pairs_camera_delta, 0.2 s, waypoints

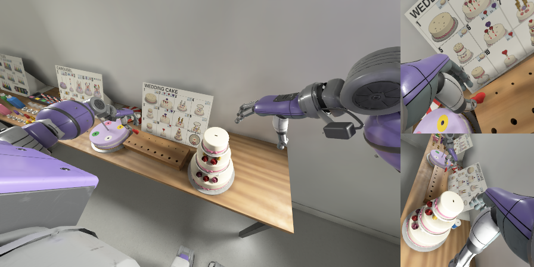R 163 -4 377, 1 60 80, -70 -56 43, 96, tips 15 -19 119, 21 113 120, 4 113 121, -13 114 118. L -374 -42 739, 0 67 74, -40 68 -61, 26, tips 15 -26 125, 24 -67 126, 6 -68 125, -10 -41 65. Base. Head 20 48. Camera 636, 0 -67 -74

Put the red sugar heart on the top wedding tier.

R: position x=+47 y=+24 z=-8 rotation rx=-0.5 ry=+0.3 rz=+0.3 thumb thumb_x=+0 thumb_y=+0 thumb_z=+0 index index_x=+0 index_y=+0 index_z=+0 middle middle_x=+0 middle_y=+0 middle_z=+0 ring ring_x=+0 ring_y=+0 ring_z=+0 | L: position x=+0 y=+0 z=+0 rotation rx=+0.1 ry=-0.1 rz=+0.2 grip=+1 thumb thumb_x=+0 thumb_y=+0 thumb_z=-1 index index_x=+0 index_y=+0 index_z=-1 middle middle_x=+0 middle_y=+0 middle_z=+0 ring ring_x=+0 ring_y=+0 ring_z=+0 | base forward=+0 left=+0 turn_left=+0.0 | head pan=-0.6 tilt=-0.2
